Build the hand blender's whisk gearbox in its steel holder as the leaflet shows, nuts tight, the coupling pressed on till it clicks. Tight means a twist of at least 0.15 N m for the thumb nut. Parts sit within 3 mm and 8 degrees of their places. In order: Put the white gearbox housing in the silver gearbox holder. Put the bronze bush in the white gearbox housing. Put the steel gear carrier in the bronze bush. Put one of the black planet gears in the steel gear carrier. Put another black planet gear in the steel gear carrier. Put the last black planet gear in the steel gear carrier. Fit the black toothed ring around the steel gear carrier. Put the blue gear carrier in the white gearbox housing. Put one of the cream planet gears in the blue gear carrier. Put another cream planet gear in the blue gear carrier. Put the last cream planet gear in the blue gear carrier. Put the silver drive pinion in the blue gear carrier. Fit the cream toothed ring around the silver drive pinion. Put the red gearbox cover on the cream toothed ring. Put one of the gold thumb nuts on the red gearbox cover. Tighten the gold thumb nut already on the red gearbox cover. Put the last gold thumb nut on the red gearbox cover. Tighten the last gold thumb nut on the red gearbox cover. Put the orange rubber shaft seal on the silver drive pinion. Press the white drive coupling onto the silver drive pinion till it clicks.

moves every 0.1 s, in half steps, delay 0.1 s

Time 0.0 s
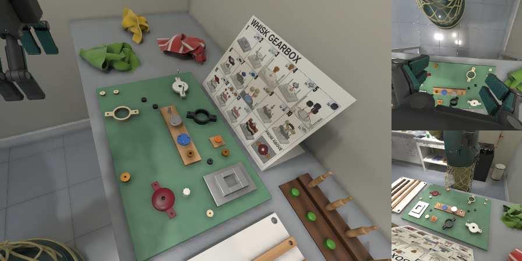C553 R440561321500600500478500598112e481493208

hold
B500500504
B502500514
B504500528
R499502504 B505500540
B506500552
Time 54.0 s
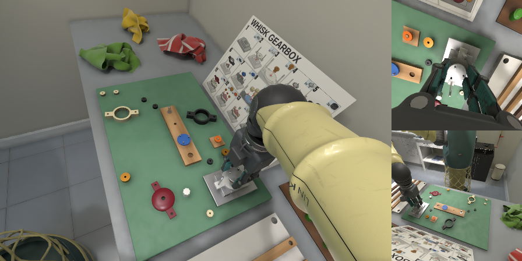C553 R543610303500600500546500411038e523501196

hold
R500510500
R500520500
R500522500
R498518499
R498510499
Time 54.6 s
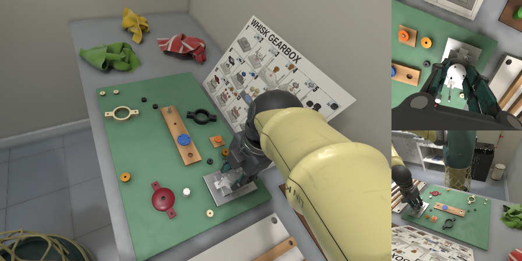C553 R543614303500600500546500411038e524503196

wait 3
R499500502
hold
hold
R500500500500500500510
R499500502500500500508
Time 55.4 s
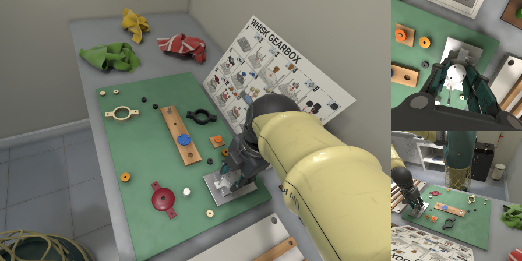C553 R543615303500600500546500411038e524503197

hold
R498498499
hold
hold
hold
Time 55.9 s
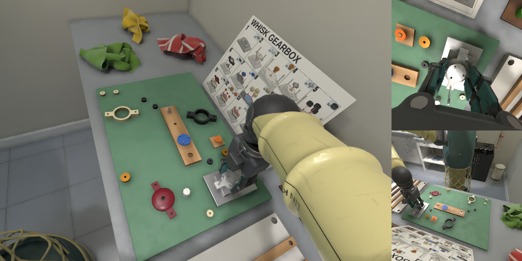C553 R543615303500600500546500411047e524503197

hold
R500480500
R500460500
R497444501
R493442503500500500479
R477454524
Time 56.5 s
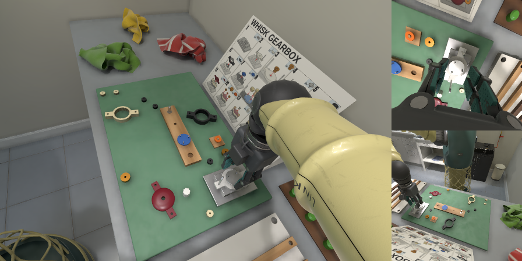C553 R543606303500600500546500411047e523500195

R460472543
R443490561500502500500
R431504569
R427512572500502500500
R426514573
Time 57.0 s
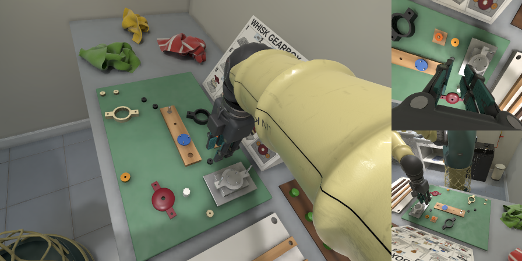C553 R529602317500600500545500411025e520495205

R426514573
R427514572502502501500e488500573
R426514573e486504577
R429516573
R428516574500502500500
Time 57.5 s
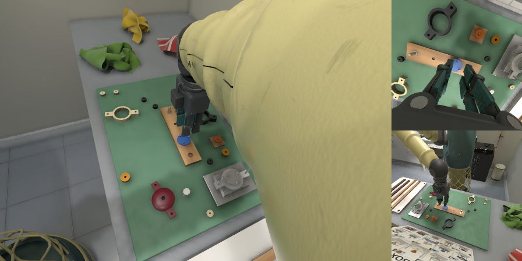C553 R508606337500600500544500410026e515493227

R429514573
R427514572
R428516570503502499500
R432516568
R437518564
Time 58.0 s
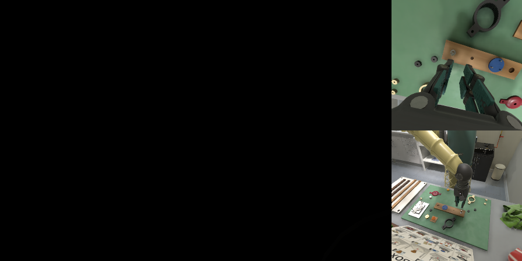C553 R489611356500600500542500409026e507495250

R448526550
R464532536500502500500
R480530520
R492524509
hold
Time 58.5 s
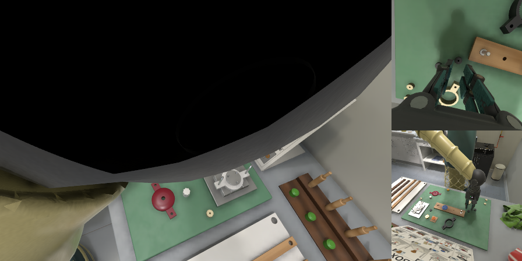C553 R478618367500600499541499409026e501499265

R498502499
R498500499
hold
R503500499
hold
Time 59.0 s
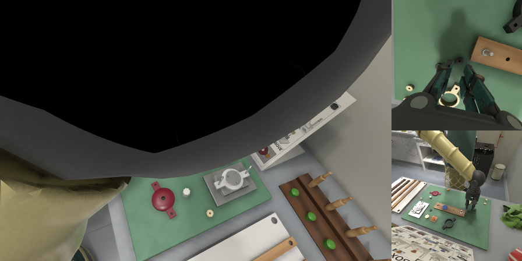C553 R478619367500600500541500409026e501500266

hold
hold
R502512501500502500500
R503522502500504500500
R502524501
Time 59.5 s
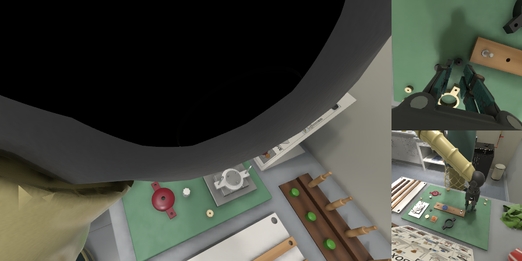C553 R478621367500600500540500408026e501501266

R500518500
R498510499
hold
hold
R499498502500500500493
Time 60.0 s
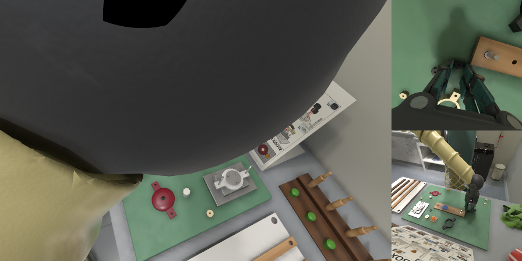C553 R478624367500600500539500408026e501503267

hold
hold
hold
R500500500500500500491
hold
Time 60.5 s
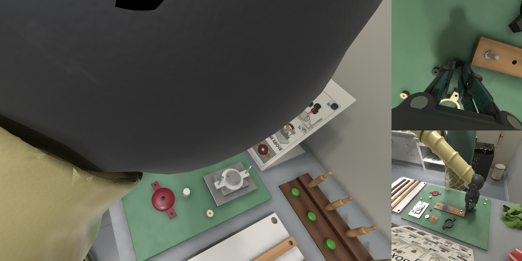C553 R478624367500600500540500408016e501503267

hold
hold
R500500500500500500494
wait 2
R500480500
R502460497500502500500
R514450483500508500500
R526452467500516500500
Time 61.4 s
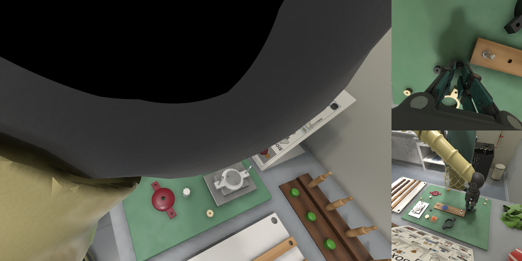C553 R479620367500600500539500408015e501500266

R544460450500526500500
R557468439499534502500
R561476435499536502500
R561482432500536500500
R561484432500536500500
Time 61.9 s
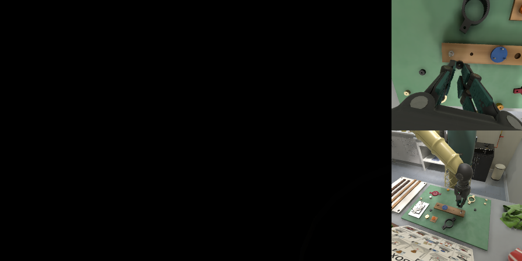C553 R491610353500600500514500401015e506492250

R562484431498534499500
R562486431498536499500
R560486434500536500500
R560484434499536502500
R560484434497534501500
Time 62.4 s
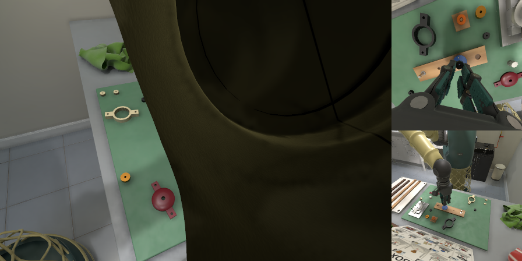C553 R509606335500600501480501402015e510486231

R563484433498534499500
R560486434498536499500
R560484434500536500500
R559486436500534500500
R550494445498528499500
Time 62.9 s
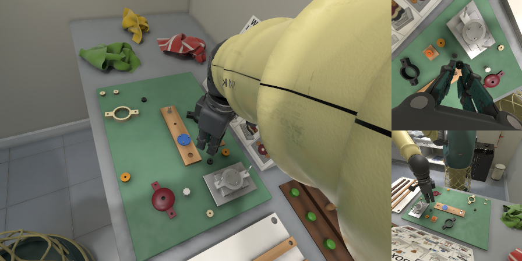C553 R526602316500600500448500415015e512483213

R540504457498524499500
R523524476498514499500
R508540491
R500538500
R500526500500500500500
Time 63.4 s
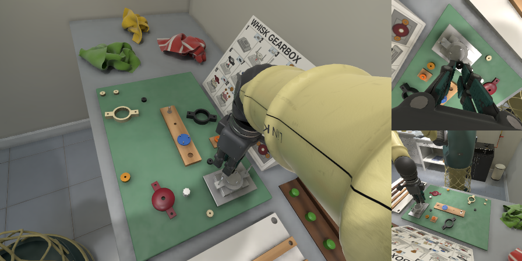C553 R535606306500600500434500425015e513484207

R498512499
hold
hold
R499500502
R499500502
R499500502
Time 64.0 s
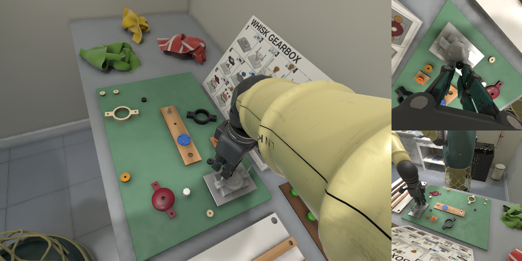C553 R535609306500600500434500425015e514485208

hold
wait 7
R502504497
R503508495
R502508497
R500506500
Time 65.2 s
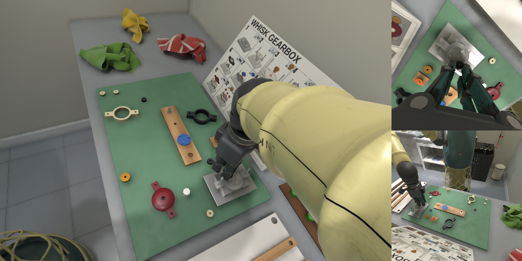C553 R536611306500600500434500425015e514486208

hold
hold
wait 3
R500504500
hold
hold
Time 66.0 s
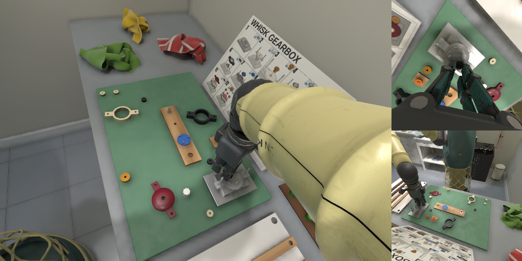C553 R535611306500600500434500425015e515486208

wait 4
R500498500
R500492500
hold
hold
hold
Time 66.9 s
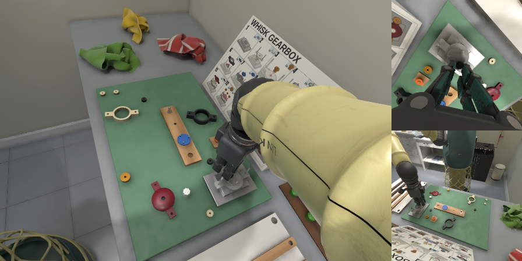C553 R536610306500600500434500425015e514486208

hold
R499498502
hold
hold
R498500499
hold
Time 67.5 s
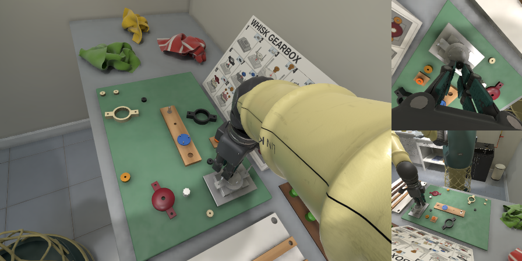C553 R535610306500600500434500425015e514486208

hold
hold
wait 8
R499502502
R499506502
R499508502
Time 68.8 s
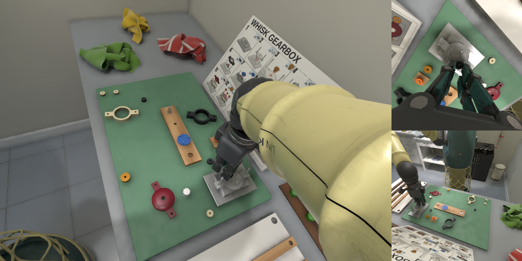C553 R535610306500600500434500425015e514486208

hold
R500502500
hold
hold
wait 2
R499504502
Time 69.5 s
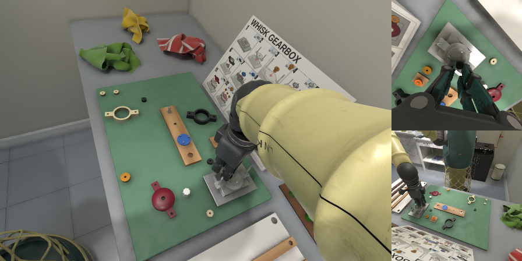C553 R535612306500600500434500425015e515486208

R499510502
R500508500
hold
hold
hold
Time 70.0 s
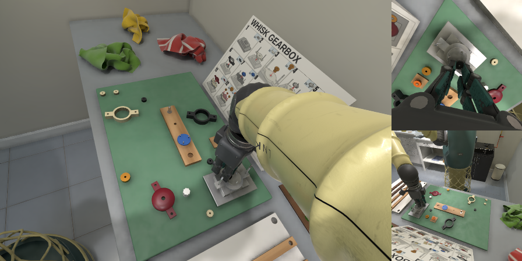C553 R536613306500600500434500425015e515487209

hold
hold
R500500500500500500510
R500500500500500500506
hold
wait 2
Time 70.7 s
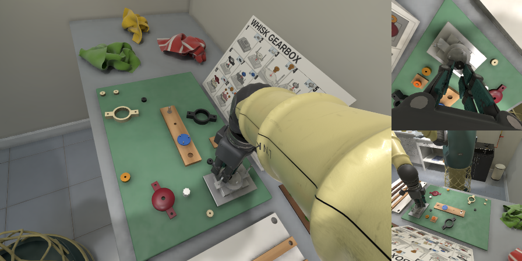C553 R536613306500600500434500425021e515487209

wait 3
R499482502
R499464502
R498450499
R497446501498502499500
R495454511494506494500
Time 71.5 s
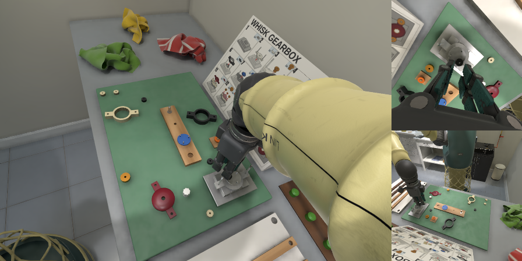C553 R536606306500600500434500425021e514484206

R491468521489510488500
R489490524482512484500
R488510526479514481500
R489526528480514480500
R489536528480514482500
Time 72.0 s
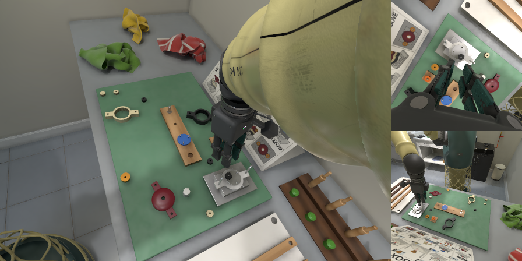C553 R534601311511599488427500432021e505475221

R490542522483512486500
R492540516488508490500
R495532508494504494500
R499520504
R499510502500500500500
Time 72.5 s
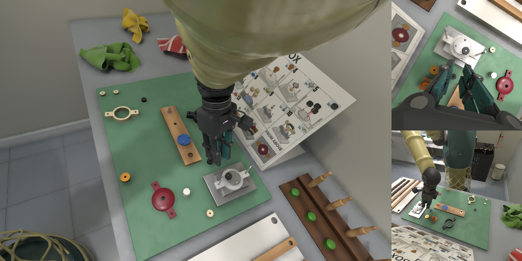C553 R532611316521594473421500439021e499477243

hold
hold
hold
hold
R501500498
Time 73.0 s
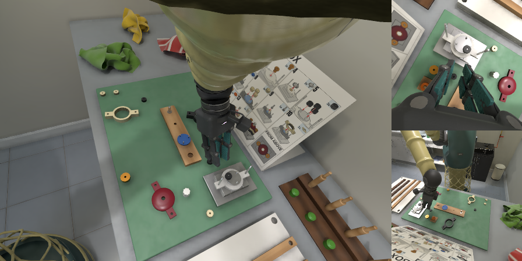C553 R531612316521594473421500439021e499478244

hold
hold
hold
R499500502491494492500
R496504502483490486500
R495514504486492488500
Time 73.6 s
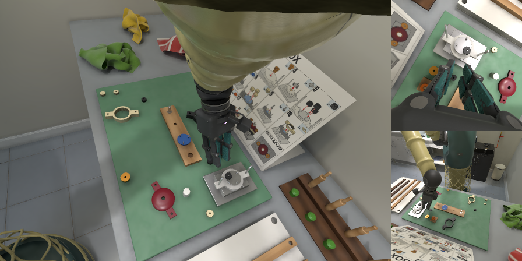C553 R532613316523593471422500438021e498477246

R498522503493494493500
R501530498
R501532498
R498528503
R498518503
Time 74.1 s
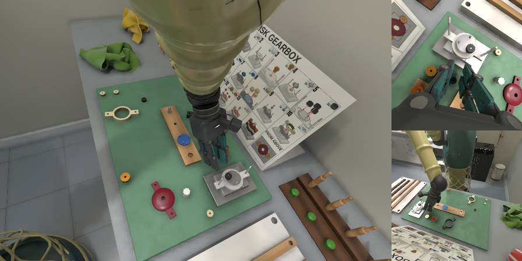C553 R532619316530589466425500434021e495480254

R497510501
R498504499
hold
R501498498500500500497
hold
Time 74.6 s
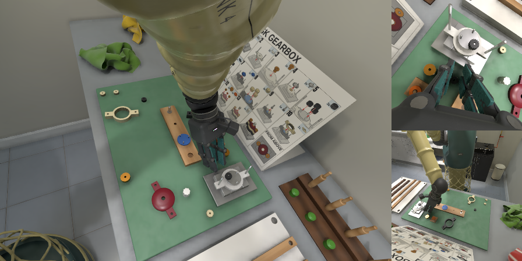C553 R531622317530589466425500434021e495482256

hold
R499500502500500500491
hold
R498500499
hold
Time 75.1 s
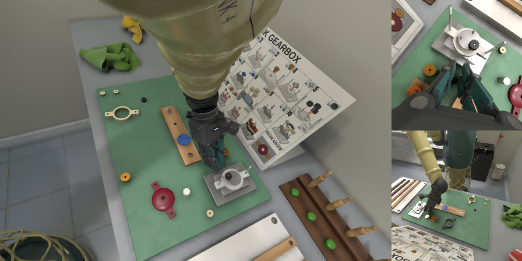C553 R531622317530589466425500434015e495482256

R500500500500500500494
hold
hold
hold
R500480500
